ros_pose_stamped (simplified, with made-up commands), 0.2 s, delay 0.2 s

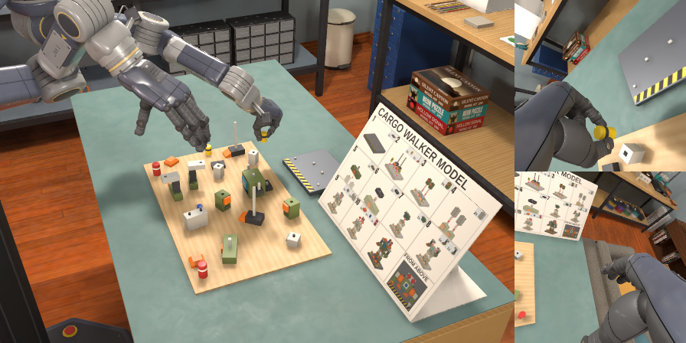R 483 -61 411, 0 0 -100, 100 0 0, 96, tips 15 -12 123, 21 106 124, 4 106 125, -13 107 122, -28 104 102. L 521 452 101, -21 16 -96, -65 -76 1, 5, tips 15 -33 124, 16 -60 125, 7 -45 63, -10 -42 56, -22 -42 51. Base. Camera 827 -809 914, -20 78 -59, 97 25 -1
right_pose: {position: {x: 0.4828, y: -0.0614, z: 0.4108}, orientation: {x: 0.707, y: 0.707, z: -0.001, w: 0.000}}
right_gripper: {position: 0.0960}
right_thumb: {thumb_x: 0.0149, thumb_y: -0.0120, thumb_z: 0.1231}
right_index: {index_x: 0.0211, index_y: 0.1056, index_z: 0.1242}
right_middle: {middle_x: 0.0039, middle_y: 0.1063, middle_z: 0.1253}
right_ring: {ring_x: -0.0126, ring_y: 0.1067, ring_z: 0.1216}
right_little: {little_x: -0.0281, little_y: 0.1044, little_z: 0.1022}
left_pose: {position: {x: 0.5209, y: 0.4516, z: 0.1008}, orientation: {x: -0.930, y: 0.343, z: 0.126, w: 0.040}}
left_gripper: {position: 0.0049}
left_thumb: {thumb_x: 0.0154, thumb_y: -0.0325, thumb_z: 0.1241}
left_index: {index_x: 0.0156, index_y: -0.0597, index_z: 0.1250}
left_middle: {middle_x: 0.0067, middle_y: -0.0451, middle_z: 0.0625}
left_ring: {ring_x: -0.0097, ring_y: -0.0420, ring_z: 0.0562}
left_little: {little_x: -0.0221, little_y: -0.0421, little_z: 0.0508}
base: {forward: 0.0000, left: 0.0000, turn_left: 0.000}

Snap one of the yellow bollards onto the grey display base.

right_pose: {position: {x: 0.4832, y: -0.0613, z: 0.4108}, orientation: {x: 0.707, y: 0.707, z: -0.002, w: 0.000}}
left_pose: {position: {x: 0.5982, y: 0.4764, z: 0.0845}, orientation: {x: -0.923, y: 0.361, z: 0.121, w: 0.049}}
left_gripper: {position: 0.0000}
left_thumb: {thumb_x: 0.0165, thumb_y: -0.0457, thumb_z: 0.1198}
left_index: {index_x: 0.0176, index_y: -0.0466, index_z: 0.1206}
left_middle: {middle_x: 0.0066, middle_y: -0.0446, middle_z: 0.0631}
left_ring: {ring_x: -0.0107, ring_y: -0.0428, ring_z: 0.0554}
left_little: {little_x: -0.0218, little_y: -0.0421, little_z: 0.0507}
base: {forward: 0.0001, left: 0.0001, turn_left: 0.000}
